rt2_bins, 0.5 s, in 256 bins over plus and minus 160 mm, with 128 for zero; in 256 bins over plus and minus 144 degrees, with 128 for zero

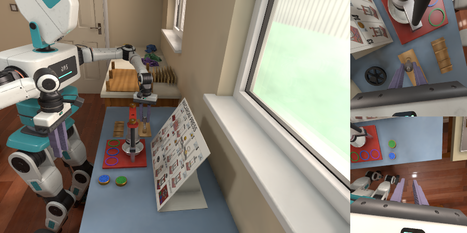R 340 -350 267, 0 0 -100, 8 -100 0, 29. L 473 213 101, 0 0 -100, -100 -7 0, 29. Base. Camera 798 -891 786, -11 86 -49, 98 18 9

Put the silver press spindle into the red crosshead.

0 128 128 128 128 128 128 198 138 102 209 128 128 144 254 128 128 128
